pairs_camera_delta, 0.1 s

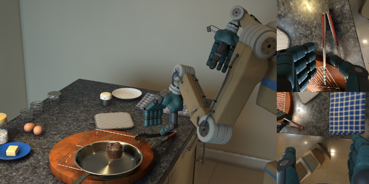R 378 -134 2111, -40 90 16, 28 -5 96, 156, tips 0 -96 181, 43 93 184, 14 93 184, -14 93 184, -43 93 184. L 89 147 1887, -37 84 39, 62 54 -57, 41, tips 0 35 180, 43 -32 183, 14 -32 183, -14 -32 183, -43 -32 183. Camera 908, 2 -93 -36

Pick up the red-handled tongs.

R: position x=+0 y=+0 z=+0 rotation rx=+0.0 ry=+0.0 rz=+0.1 | L: position x=-1 y=+1 z=+0 grip=-1 thumb thumb_x=+0 thumb_y=-2 thumb_z=+0 index index_x=+0 index_y=+2 index_z=+0 middle middle_x=+0 middle_y=+2 middle_z=+0 ring ring_x=+0 ring_y=+2 ring_z=+0 little little_x=+0 little_y=+2 little_z=+0
